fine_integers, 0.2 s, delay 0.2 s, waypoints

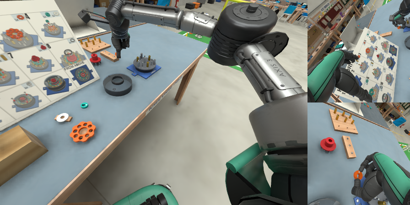R 730 -140 887, 0 0 -100, 97 -22 0, 10, tips 18 29 106, 17 64 108, 6 44 65, -10 42 57, -21 41 52. L 530 256 1114, 17 -6 -98, -92 34 -18, 96, tips 15 12 123, 21 -106 124, 4 -106 125, -13 -107 122, -28 -104 102. Base. Head -26 35. Camera 195 -39 1168, 55 -36 -75, -42 -90 12
73000,-14049,88665,-24569,-19564,-51,1034,1755,2900,10618,1747,6442,10812,644,4427,6463,-1032,4241,5726,-2122,4096,5203,53020,25609,111364,-17329,24822,-2202,9600,1511,1202,12308,2107,-10569,12422,398,-10624,12529,-1253,-10686,12156,-2814,-10442,10219,0,0,0,-4563,6109

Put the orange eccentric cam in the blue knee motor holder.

72211,-21717,88618,-29312,-11313,123,0,1741,3082,10500,1793,5952,10621,642,4428,6454,-1055,4273,5705,-2077,4093,5198,53051,25614,111389,-17329,24818,-2195,9600,1505,1198,12309,2112,-10565,12424,395,-10619,12530,-1256,-10691,12154,-2815,-10437,10222,-27,43,-7,-4563,6109
